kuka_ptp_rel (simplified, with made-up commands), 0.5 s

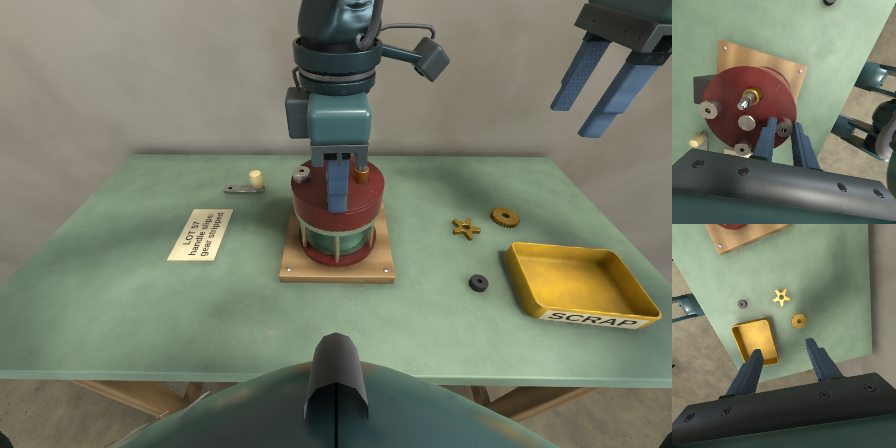R joints 145 49 -124 95 -56 98 133, 428 -285 217, 0 0 -100, 100 -10 0, 60. L joints 152 4 -129 102 -27 65 151, 359 -1 151, 0 0 -100, -100 -3 0, 22. Torso joints 246. Base. Head 0 46. Camera 110 0 355, 70 0 -72, 0 -100 0

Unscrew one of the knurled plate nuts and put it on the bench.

L: PTP_REL {A1 -11.42, A2 7.03, A3 12.81, A4 -0.04, A5 -15.11, A6 7.66, A7 -48.64}
L: GRIP(30.3)
